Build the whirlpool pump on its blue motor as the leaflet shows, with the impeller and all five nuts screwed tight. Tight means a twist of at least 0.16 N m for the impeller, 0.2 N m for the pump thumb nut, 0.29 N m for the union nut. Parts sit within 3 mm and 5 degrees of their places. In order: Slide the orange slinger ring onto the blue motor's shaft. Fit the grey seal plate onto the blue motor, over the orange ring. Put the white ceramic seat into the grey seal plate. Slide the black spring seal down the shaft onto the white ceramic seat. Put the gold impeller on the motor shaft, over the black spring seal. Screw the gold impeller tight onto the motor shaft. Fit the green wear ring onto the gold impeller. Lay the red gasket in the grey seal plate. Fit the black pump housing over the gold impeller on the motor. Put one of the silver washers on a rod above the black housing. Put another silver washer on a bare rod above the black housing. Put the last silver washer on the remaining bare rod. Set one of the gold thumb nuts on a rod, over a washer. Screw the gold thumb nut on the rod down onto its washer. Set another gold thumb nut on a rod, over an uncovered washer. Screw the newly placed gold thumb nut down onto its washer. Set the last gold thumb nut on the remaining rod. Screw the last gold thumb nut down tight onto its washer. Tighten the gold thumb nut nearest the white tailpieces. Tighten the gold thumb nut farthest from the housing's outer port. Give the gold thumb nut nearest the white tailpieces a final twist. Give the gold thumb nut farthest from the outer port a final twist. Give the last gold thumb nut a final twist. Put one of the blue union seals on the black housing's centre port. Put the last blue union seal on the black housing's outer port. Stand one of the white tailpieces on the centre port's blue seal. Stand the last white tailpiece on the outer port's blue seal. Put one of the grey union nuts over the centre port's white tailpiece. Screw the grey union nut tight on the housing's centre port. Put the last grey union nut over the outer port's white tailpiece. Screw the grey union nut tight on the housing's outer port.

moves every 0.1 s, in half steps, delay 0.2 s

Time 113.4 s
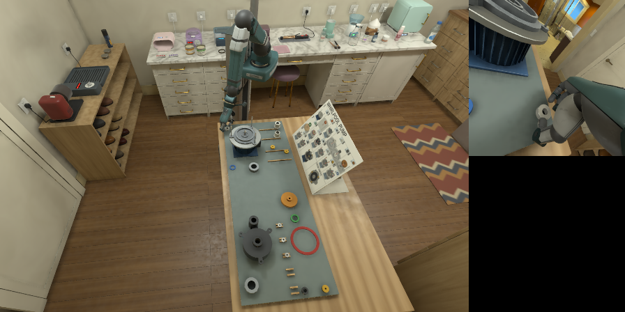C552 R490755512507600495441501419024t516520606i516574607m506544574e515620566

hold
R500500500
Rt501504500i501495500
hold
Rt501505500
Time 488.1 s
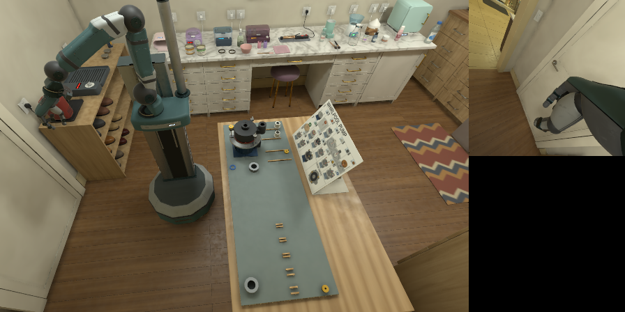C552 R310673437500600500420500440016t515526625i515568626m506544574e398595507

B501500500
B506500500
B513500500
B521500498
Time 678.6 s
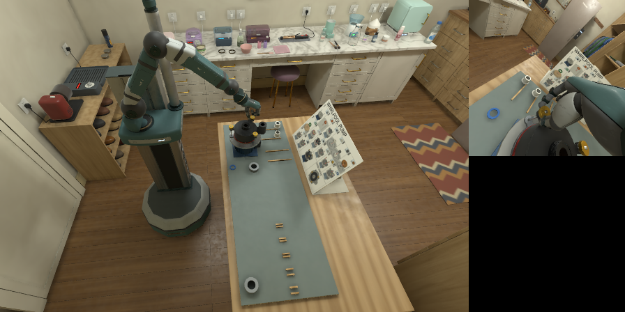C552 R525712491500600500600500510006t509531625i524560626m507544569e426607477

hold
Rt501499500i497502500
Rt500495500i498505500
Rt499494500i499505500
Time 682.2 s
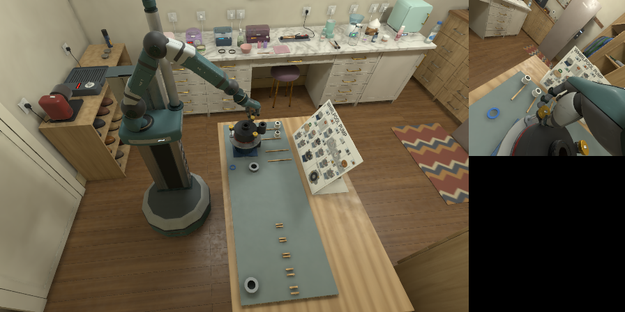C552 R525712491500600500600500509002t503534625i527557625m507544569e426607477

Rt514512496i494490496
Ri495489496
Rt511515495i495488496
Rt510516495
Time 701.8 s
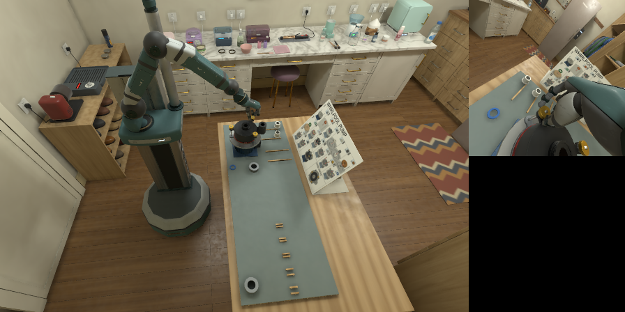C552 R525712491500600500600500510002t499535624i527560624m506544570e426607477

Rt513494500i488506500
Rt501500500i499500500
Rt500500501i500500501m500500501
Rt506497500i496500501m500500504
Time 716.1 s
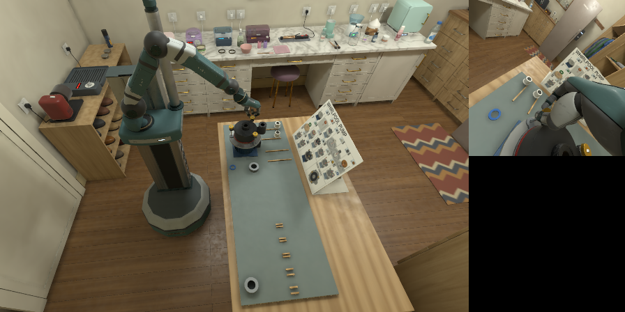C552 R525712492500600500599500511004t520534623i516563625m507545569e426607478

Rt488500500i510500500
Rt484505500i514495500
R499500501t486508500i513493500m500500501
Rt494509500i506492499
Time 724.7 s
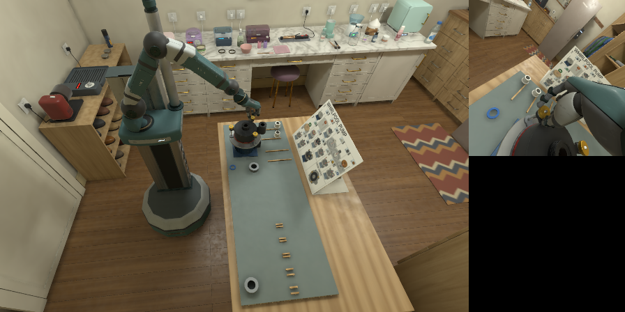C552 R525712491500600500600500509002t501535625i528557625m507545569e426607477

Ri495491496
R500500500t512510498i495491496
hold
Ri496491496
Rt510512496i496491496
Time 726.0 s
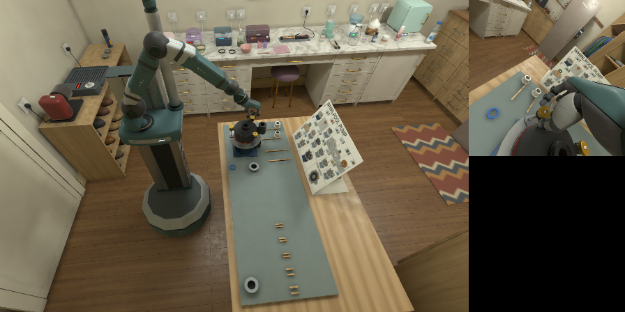C552 R525712491500600500600500510012t506528625i525566626m507545569e426607477

Rt496505500i504496500
Rt501507500i499493499
Rt507511499i494489497
Rt511514498i492486496
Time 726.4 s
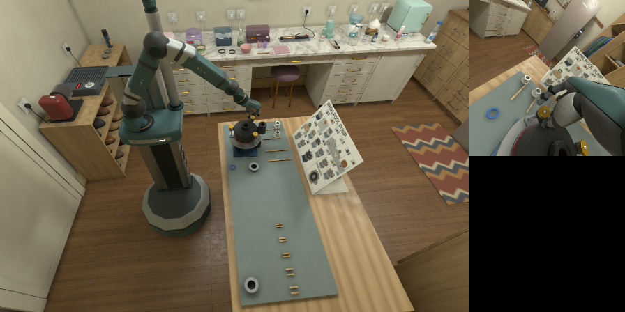C552 R525712491500600500600500509006t499533624i531562626m507545569e426607477

Rt513509499i494491497
hold
hold
Ri497491497
hold
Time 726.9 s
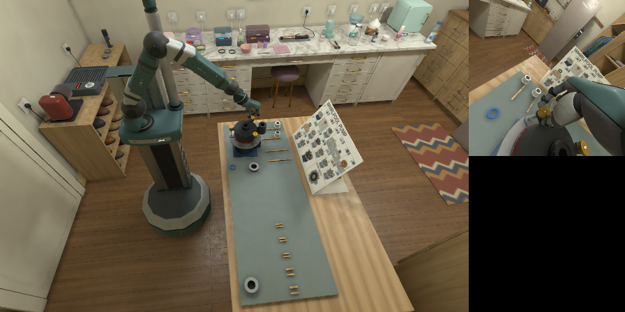C552 R525712491500600500600500510003t502534625i526558625m507545569e426607477

Rt509511498
hold
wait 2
Rt505514497i497490496
Rt500507498i500496498
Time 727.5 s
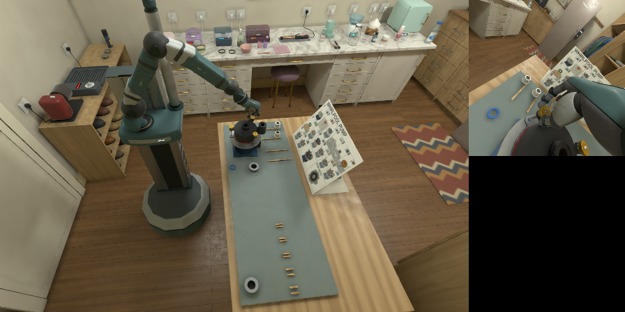C552 R525712491500600500600500510004t506532625i526558625m507545569e426607477

Rt494501499i503503500
Rt494499499i503505500
Rt499497499i499507500
Rt507495499i493507500
Rt512494500i488506500
Rt512495500i489504500
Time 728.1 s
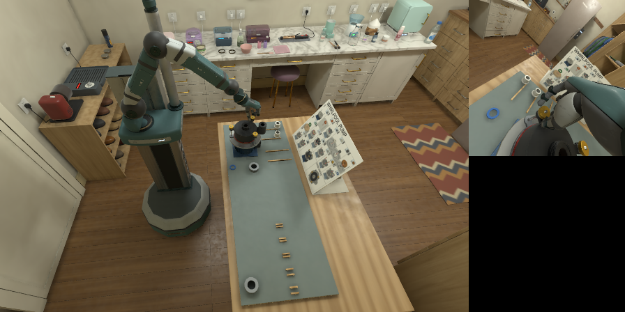C552 R525712491500600500600500509007t501531624i529563625m507545569e426607477

Rt499500500i501500500m500500501
Rt503499500i498500500m499499505
Rt503499500i498500500
Rt505497500i496502500m500499504
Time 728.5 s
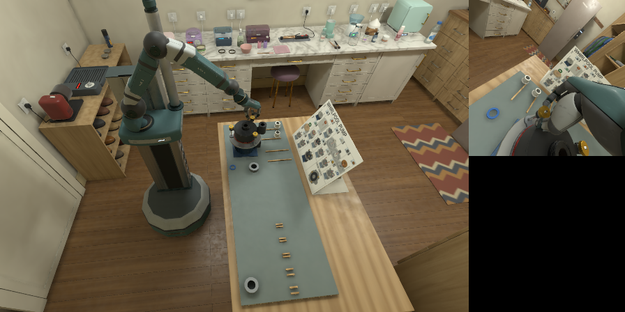C552 R525712491500600500600500509016t512526624i518569625m507545569e426607477

Ri498502500
R499502501m500500501
hold
R500500500
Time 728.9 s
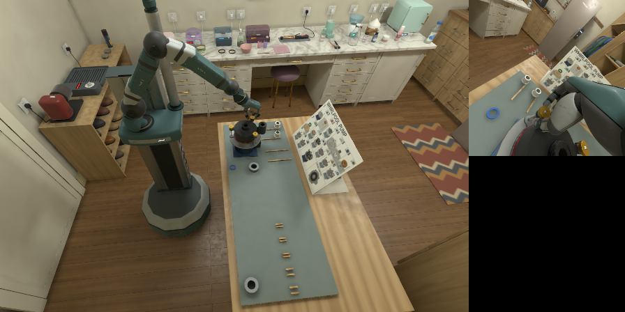C552 R525712491500600500600500510018t515524624i516570625m506543574e426607477

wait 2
Rt500505500i500496500
hold
Ri500495500
Rt500504500i500495500
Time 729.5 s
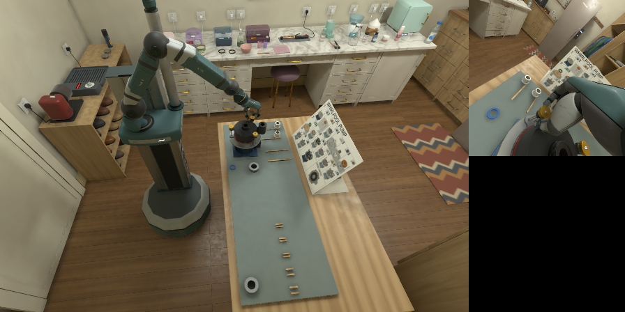C552 R525712491500600500600500510017t515524624i515570625m506543574e426607477

Rt500504500i499500500
hold
Rt500502499i500495499m500500499
Rt500506498i501490497m500500497
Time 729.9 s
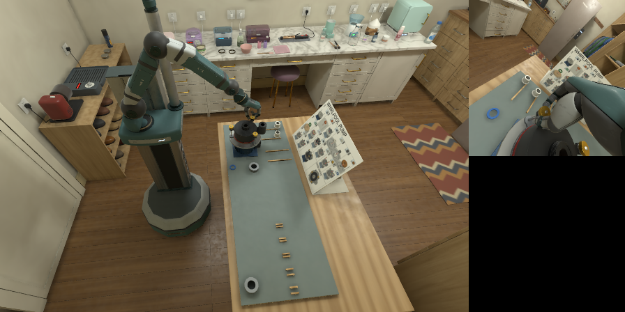C552 R525712491500600500600500510011t515529624i515566626m506543574e426607477

Rt501510497i502486496
Rm500500497
Rt501511497m500500497
Rm500500497
Rt501511497i502487497m500500497
Rm500500497
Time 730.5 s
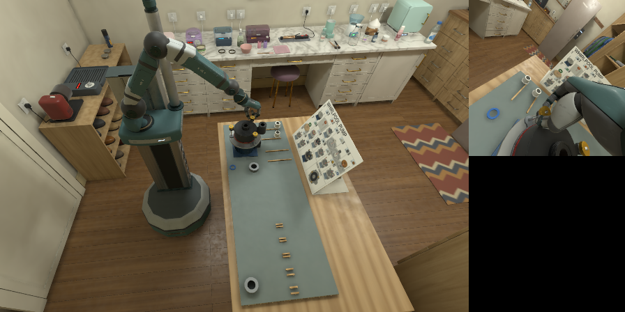C552 R525712491500600500600500510009t515530624i515565625m506544570e426607477

Rm500500497
Rm500500497
hold
Rm500501497
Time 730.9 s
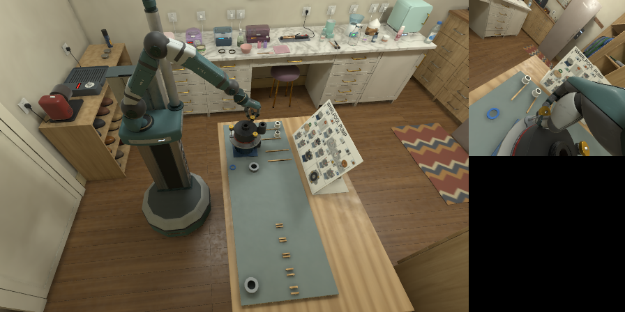C552 R526712491500600500600500510009t515530624i516564626m506544566e426607477

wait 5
Rt501507498i501493498m500500501
Rt500496500i500504500m500500502
Rt498495500i501505500m500500503
Rt493497500i506503500m500500503
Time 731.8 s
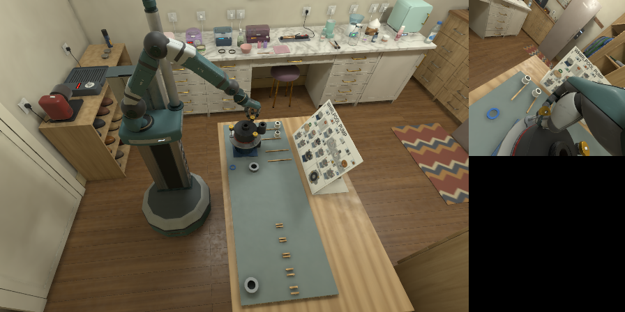C552 R525712491500600500600500510010t515530624i516565626m506545563e426607477

Rt488502500i512498500
Rt486506500i514494500m500500502
Rt490508500i509492500
Rt498509500i501491499m500500502
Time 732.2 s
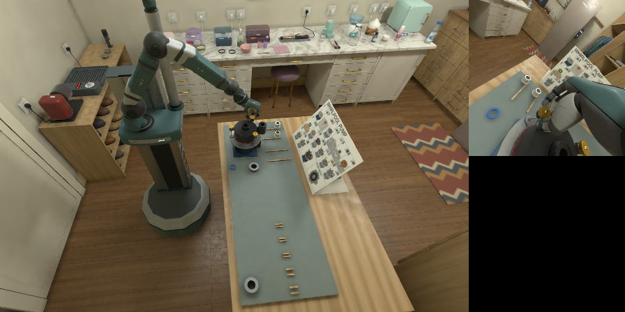C552 R525712491500600500600500510015t509527624i522568626m506545566e426607477

Rt507513499i495487497
Rt512514498i493486496
Rt513510499i495491497
Ri495492497
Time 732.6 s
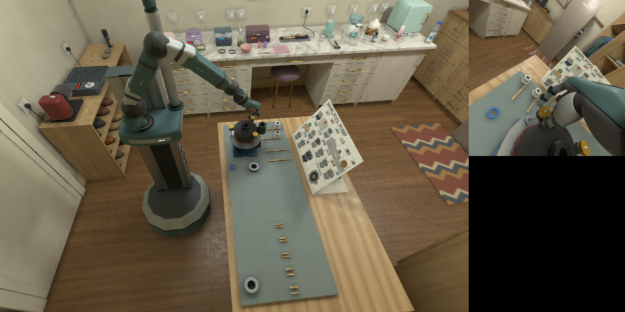C552 R525712491500600500600500510002t501535624i529558625m506545568e426607477

Rt513510498i494492497m500500501
Rt513511497i494492496
Rt512512496i494491496
Rt511513495i494491496
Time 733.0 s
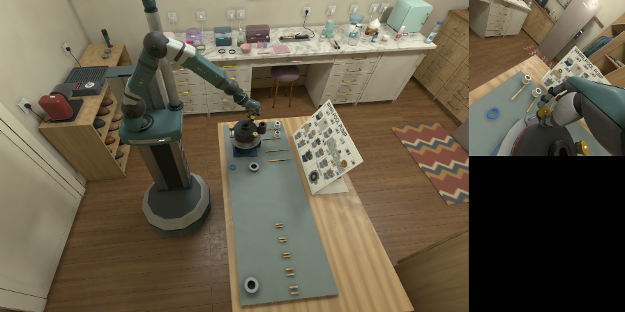C552 R525712491500600500600500510003t504533625i527558625m506545569e426607477

Rt512514495i494490496
Rt509514495i495490496
hold
Rt498493501i497506501
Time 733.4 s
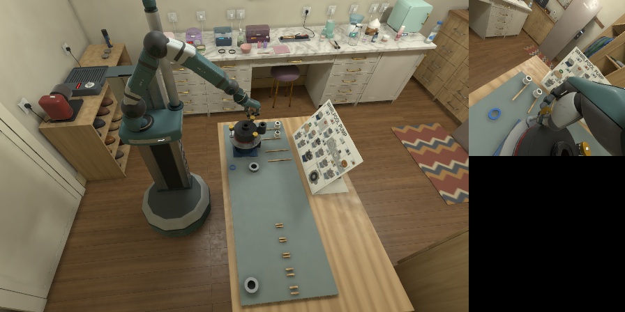C552 R525712492500600500600500510005t513532625i521559625m506545570e426607478

R498498486t496488501i497510501
Rt495487502i498510501
Rt492493501i503505500
R500500500t488499500i511499500
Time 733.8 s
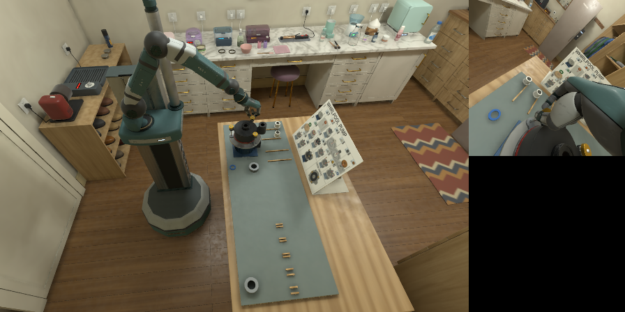C552 R526712492500600500599500510002t521536623i516561625m506545570e426607477

Rt485505500i515495500
R499500501t486507500i513493500
Rt494509500i505492499
Rt504512499i497489498
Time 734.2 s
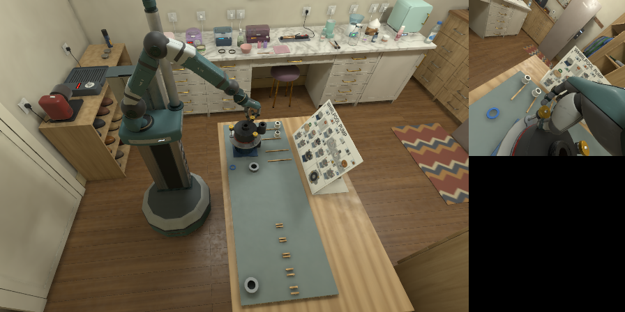C552 R525712491500600500600500509015t510527624i522568626m506545570e426607477

Rt511514498i493486496
R501500499t514510499i494490497
Rt512509499
hold
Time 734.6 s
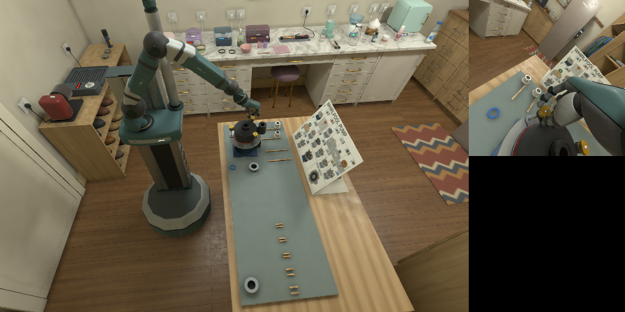C552 R525712491500600500600500510001t501535624i528557625m506545570e426607477

Rt509511498
Ri496493497
Rt509511497
Ri495493497
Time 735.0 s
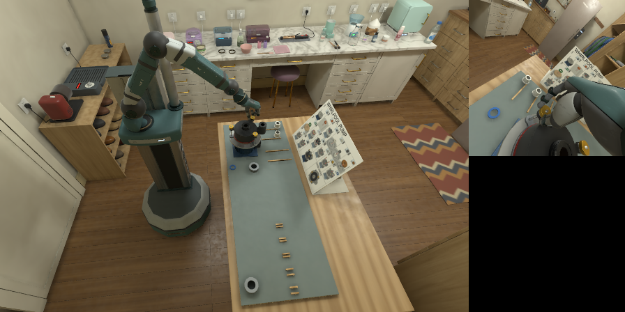C552 R525712491499600500600500510003t506533625i527557625m506545570e426607477

hold
Rt509512497
Rt506515496i497490496
Rt503509497i500496498
Rt498501499i502504500
Rt497497500i504507501
Rt499497500i501507501
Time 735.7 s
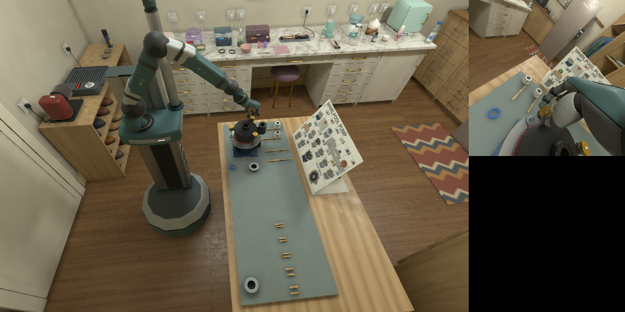C552 R525712491500600500600500510005t506532625i524559625m506545570e426607477

Rt503496500i496506501
Rt508496500i491504500
Rt510497500i490503500
Rt499500500i501500500
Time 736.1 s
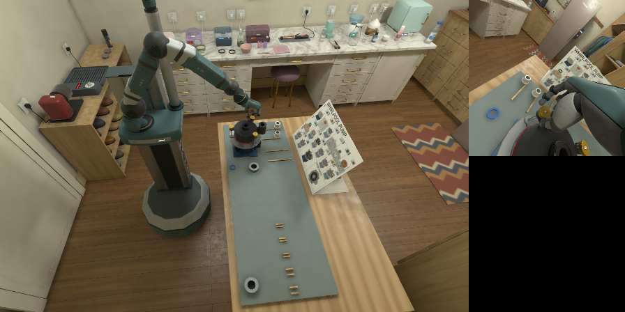C552 R525712491500600500600500510011t504529624i527565626m506545570e426607477

Rt502499500i498500500m500499503
Rt503498500i497500500m500499505
Rt505497500i497502500
Ri497501500
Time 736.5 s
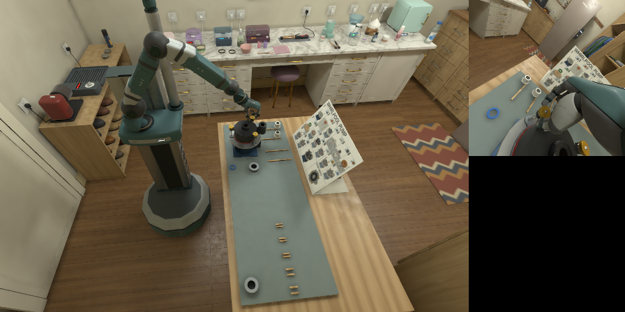C552 R525712491500600500600500509015t510527624i520568626m506544570e426607477

R500500500499498499500
hold
hold
R499500499
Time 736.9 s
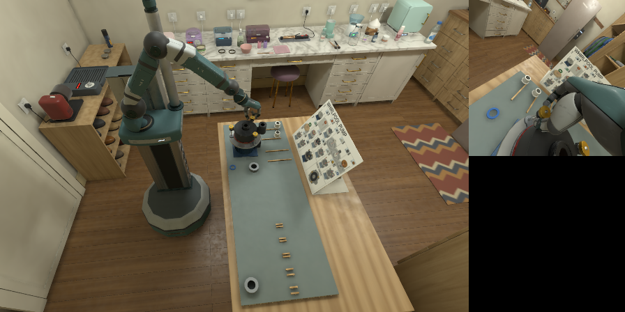C552 R525712491500600500599500510018t515524624i515570626m506544574e426607477

R500500497
hold
hold
hold
Rt500506500i500493500
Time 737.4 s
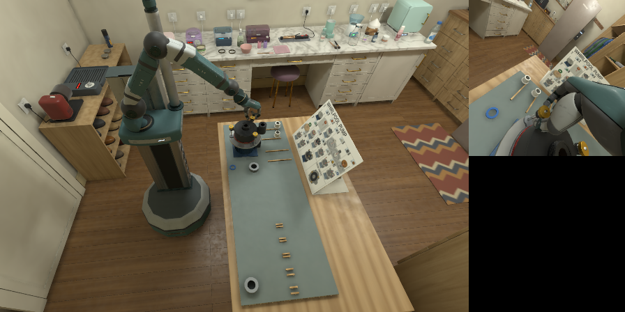C552 R526712490500600500599500510018t515524624i515570626m506544574e426607477

hold
Ri501493500
Rt500505500i500498499
Rt500504499i501492498m500500499
Rt501509497i502488496m500500497
Rt501512496i503483495
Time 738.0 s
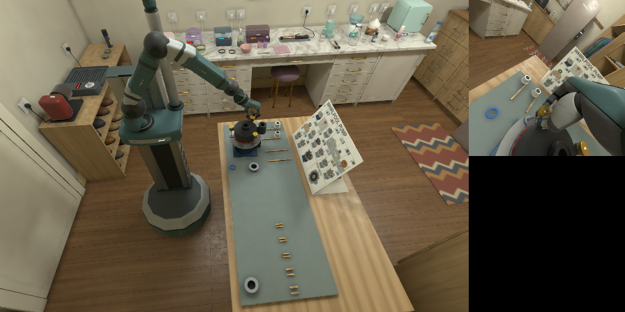C552 R526712490500600500599500510011t515529625i515566626m506544574e426607477

Rm500500497
Rt500510497i501487496m500500497
Rt501509498i501489497m500500497
Rt501510497i501487496m500500497
Rt501512497i502486496m500500497
Ri502485496m500500497
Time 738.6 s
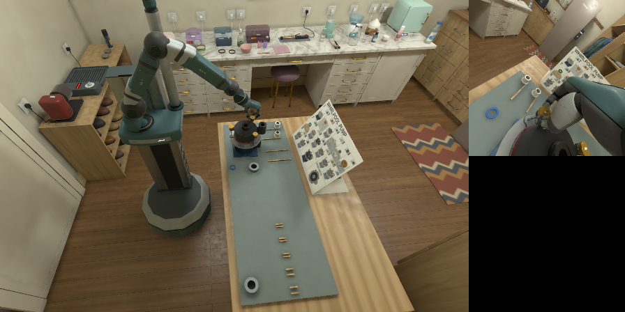C552 R526712491500600500599500510010t515529624i516564626m506544570e426607477

Rm500500497
Rm500500497
Rm500500497
hold
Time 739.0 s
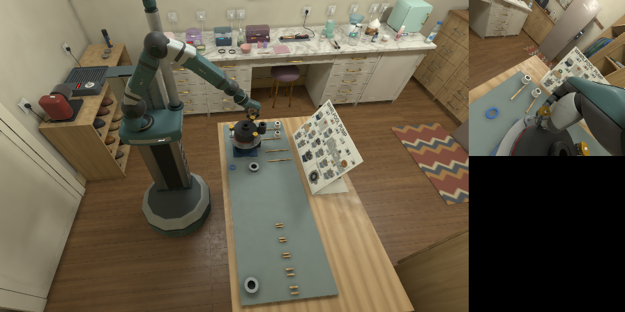C552 R526712491500600499599500510010t515529624i515564626m507544566e426607477

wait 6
Rt501509498i502491498m500500501
Rt500497500i500503500m500500502
Rt499495500i501505500m500500503
Rt494496500i505503500m500500503
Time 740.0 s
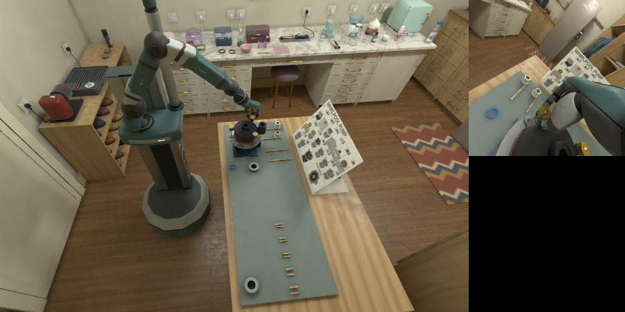C552 R526712491500600499599500510010t515529624i516564626m507544563e426607477

Rt489501500i511499500
Rt485506500i513494500m500500502
Rt488508500i510492500
Rt496509500i503491499m500500502
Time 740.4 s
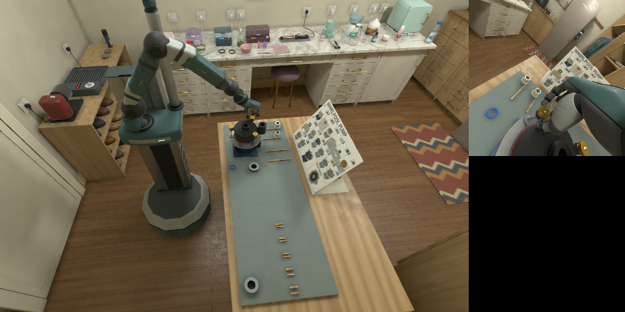C552 R526712490500600500599500510014t508527624i524567626m507544567e426607477

Rt506512499i496488497
Rt511514498i493486496
Rt513509499i494490497
Rm500500501
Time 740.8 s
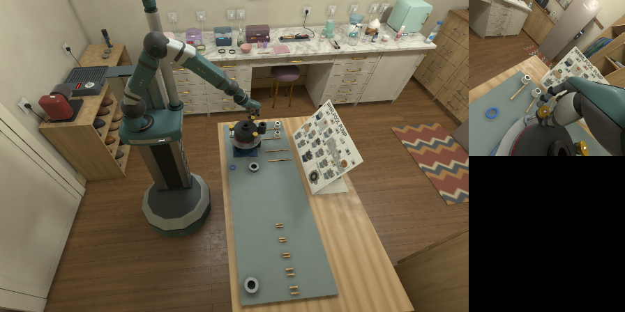C552 R526712490500600499599500510001t500535624i529558625m507544569e426607477

Rt513508498i494491496
Ri494490496
Rt514510497i493490496
Rt516511497i494490496
Rt517511496i494489495
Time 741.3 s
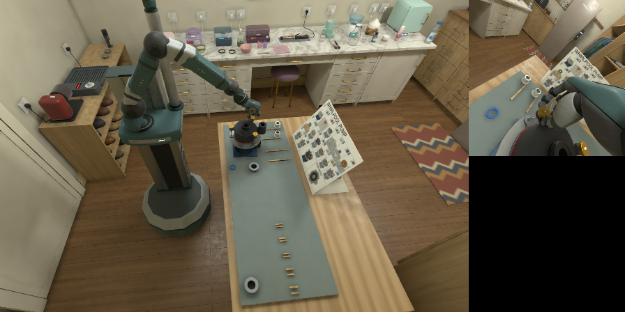C552 R526712491500600499599500511003t502534624i525559626m507544570e426607477

Rt518512496i495488495
hold
Rt505498500i497503500
Rt500493501i498506501
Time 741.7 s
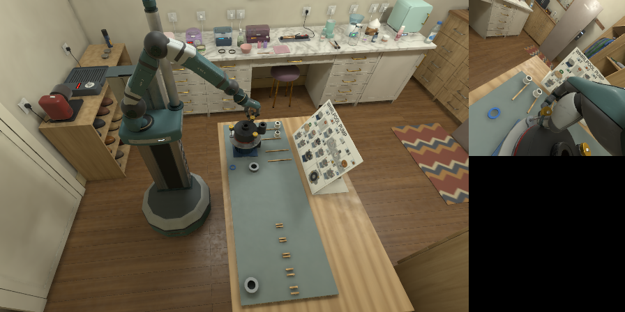C552 R525713492500600499599500511006t515532624i517561626m507544570e426608477

R499496487501502499500t498491501i498508500
R499498493t495494501i502504500
R500500500t489499500i508500500
Rt484504500i514496500
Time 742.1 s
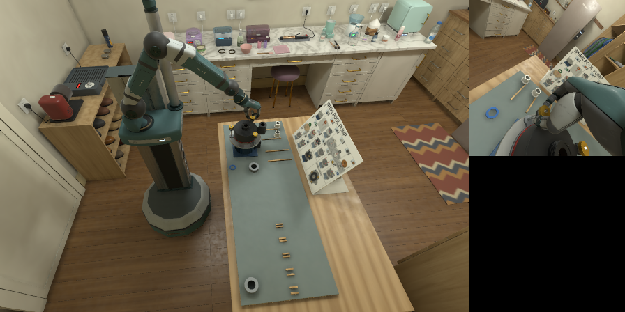C552 R525712490500600500600500510014t518527624i515568626m507544570e426607477

Rt484507500i514493500
Rt491508500i507492500
Rt501510499i499489498
Rt509513498i493486496
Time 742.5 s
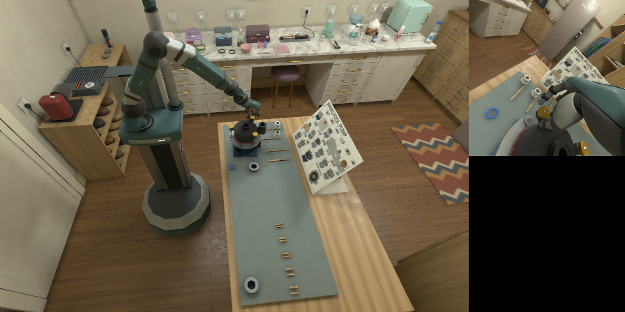C552 R526712490501600500600499510009t501530625i530564626m507544570e426607477

Rt511514498i493486496
Rt512508499i494490497
Rt512508499
Rt513509498i494491496
Rt514510497i494490495
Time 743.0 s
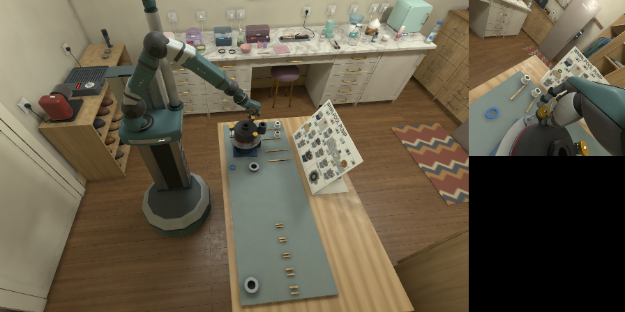C552 R526712490501600500600499510001t502535624i527558626m507544570e426607477

Rt515510496i493490495
Rt516511496i493490495
Rt516512497i494489496
Rt512514496
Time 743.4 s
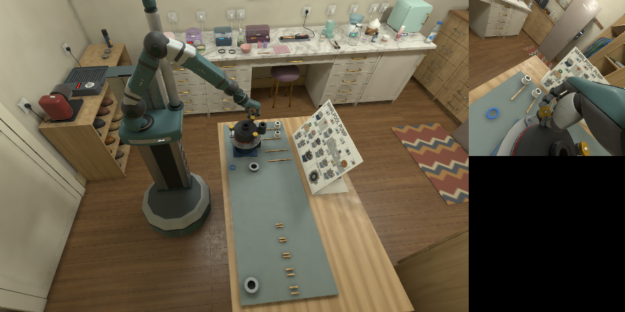C552 R525712491500600500599500510006t506532624i522561626m507544570e426607477

Rt507513496
Rt499493501i497506501
R499494487t497489501i497509501
Rt495490501i498508500
